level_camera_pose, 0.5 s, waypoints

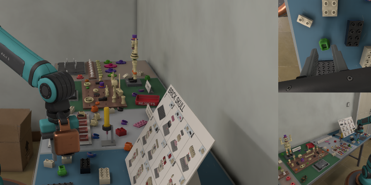R -239 575 1088, 0 100 0, 93 0 36, 29. Base. Camera 641, 0 32 95, 100 0 0
R440644522500600500593500536029 B500500500

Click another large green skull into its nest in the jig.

R440654521500600500594500535029
